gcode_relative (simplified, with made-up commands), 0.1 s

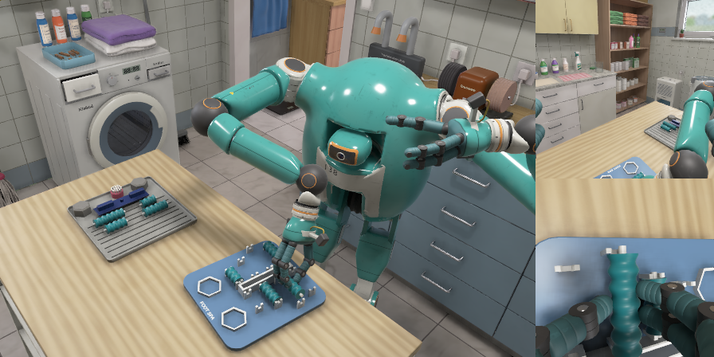R 503 7 61, 48 7 -87, 80 -44 41, 19, tips 0 -18 145, 12 17 146, -12 19 147. L 444 175 453, 46 -88 -7, -89 -46 -3, 126, tips 0 75 145, 12 -74 147, -12 -74 147. Base. Camera 1205 297 855, -73 -38 -56, -47 88 3

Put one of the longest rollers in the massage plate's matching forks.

T1 G91 G1 X0.2 Y0.2 Z-2.7 A-0.6 B0.5 C0.0 S3.9
